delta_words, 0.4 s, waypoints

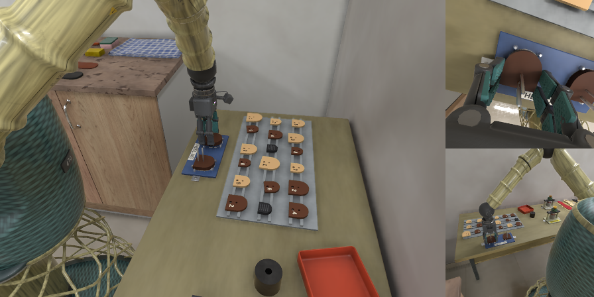R -68 557 804, 2 100 -2, -20 -1 -98, 57. Base. Camera 591, -2 61 79, 100 4 0

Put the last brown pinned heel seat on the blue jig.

R down 6 close 4 B500500500
